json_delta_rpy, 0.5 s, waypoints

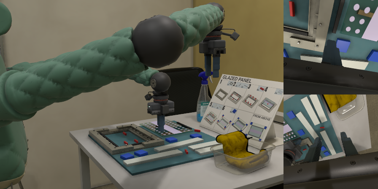R 845 -191 334, 0 0 -100, -3 -100 0, 46. L 740 61 69, -1 0 -100, 99 13 -1, 0. Camera 233 -1226 476, 31 94 -18, 95 -32 -3

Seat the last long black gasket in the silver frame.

{"right": {"position": {"x": -0.2, "y": 0.4, "z": 0.2}}, "left": {"position": {"x": 5.2, "y": 1.6, "z": -44.4}, "rotation": {"roll": -0.1, "pitch": -0.4, "yaw": 0.0}}}
